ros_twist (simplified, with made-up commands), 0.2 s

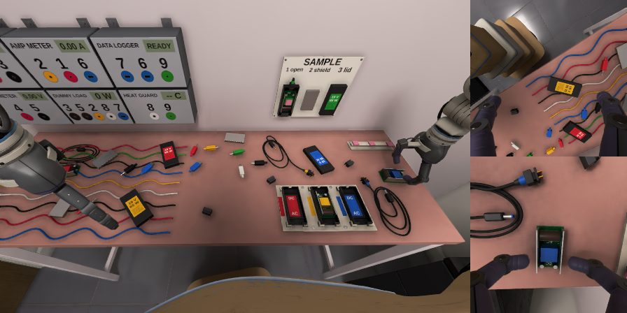R 328 -591 39, -1 0 -100, 97 -25 -1, 46, tips 0 -31 131, 0 31 131. L 287 231 209, 0 0 -100, 64 76 0, 126, tips 0 75 146, 0 -74 147. Base. Head -10 51. Camera 91 -16 529, 62 -11 -78, -18 -98 0

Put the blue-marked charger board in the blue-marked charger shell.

right_twist: {linear: {x: 0.003, y: -0.012, z: -0.029}, angular: {x: 0.00, y: 0.00, z: 0.00}}
right_gripper: {position: 0.046}
right_thumb: {thumb_x: 0.000, thumb_y: 0.000, thumb_z: 0.000}
right_index: {index_x: 0.000, index_y: 0.000, index_z: 0.000}
left_twist: {linear: {x: 0.000, y: 0.000, z: 0.000}, angular: {x: 0.00, y: 0.00, z: 0.00}}
left_gripper: {position: 0.126}
left_thumb: {thumb_x: 0.000, thumb_y: 0.000, thumb_z: 0.000}
left_index: {index_x: 0.000, index_y: 0.000, index_z: 0.000}
cmd_vel: {linear: {x: 0.000, y: 0.000}, angular: {z: 0.00}}
head: {pan: 0.00, tilt: 0.00}
